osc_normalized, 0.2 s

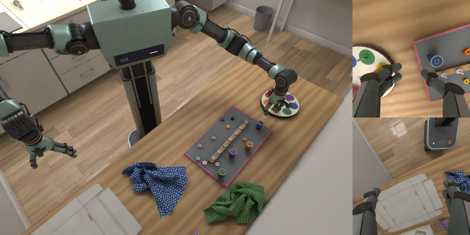R 415 -455 272, 0 0 -100, 0 100 0, 126, tips 0 -75 146, 12 74 147, -12 74 147. L 441 585 108, 0 1 -100, 10 -99 -1, 39, tips 0 28 145, 12 -28 147, -12 -27 147. Base. Camera 973 -128 1056, -57 19 -80, 36 93 -3

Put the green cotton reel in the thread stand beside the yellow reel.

[0.000, 0.000, 0.000, 0.000, 0.000, 0.000, -1.00, 0.000, 0.000, 0.000, 0.000, 0.000, 0.000, 0.000, 0.000, 0.000, 0.128, -0.256, -0.011, 0.000, 0.000, 0.000, 0.39, 0.000, 0.000, 0.000, 0.000, 0.000, 0.000, 0.000, 0.000, 0.000, 0.000, 0.000, 0.000]
